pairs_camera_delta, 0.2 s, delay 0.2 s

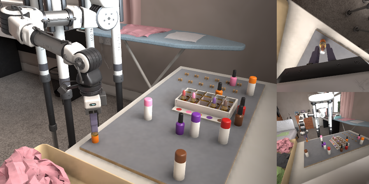R -144 110 853, 1 91 42, -24 -41 88, 23. Base. Camera 540, 0 -90 -43

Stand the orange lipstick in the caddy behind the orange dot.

position x=+2 y=-22 z=-9 grip=-5
